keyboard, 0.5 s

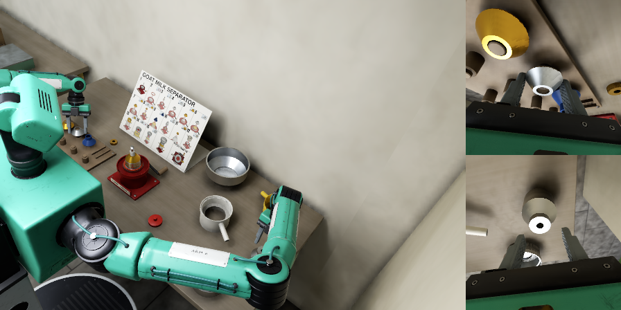R 274 1062 715, -16 96 -22, 80 -1 -60, 58. L -532 1139 1286, 5 91 -42, 99 0 13, 56. Base. Camera 1171, 10 67 73, 99 -15 0

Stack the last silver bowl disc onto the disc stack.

L> d52 r91 s41 x3
